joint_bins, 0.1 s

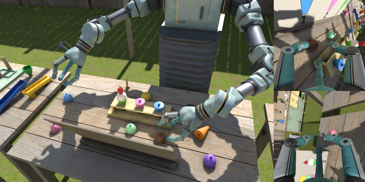R joints 60 53 -47 104 59 -105 -86, 647 -433 240, 72 -39 -57, -51 27 -82, 40, tips 0 -28 147, 24 14 147, -24 14 146. L joints 63 26 -66 69 -98 64 -67, 633 28 77, 18 -74 -65, 16 -63 76, 61, tips 0 38 147, 34 -20 147, -33 -19 147. Torso joints 320. Base. Camera 1128 149 732, -68 -33 -66, -37 93 -8

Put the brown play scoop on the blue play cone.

128 128 128 128 128 128 128 71 128 128 128 128 128 128 128 128 128 128 128 128 128 128 128 128 110 128 128 128 128 128 128 128 128 128 128 128 128 128
